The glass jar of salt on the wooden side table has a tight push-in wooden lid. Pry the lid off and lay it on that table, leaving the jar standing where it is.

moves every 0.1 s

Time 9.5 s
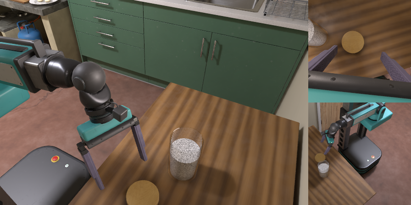C541 R476635339522593472422500438128e438572369

hold
hold
hold
hold
hold
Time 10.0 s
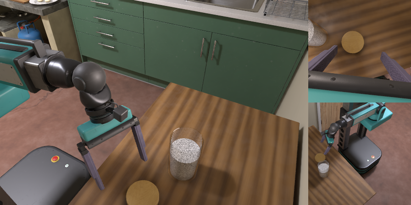C541 R476635338522593472422500438128e438572369

hold
hold
hold
hold
hold
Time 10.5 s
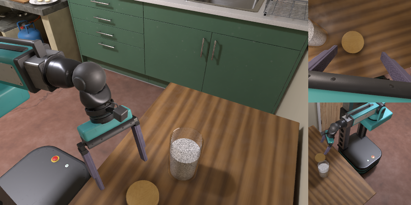C541 R476635338522593472422500438128e438572369

done
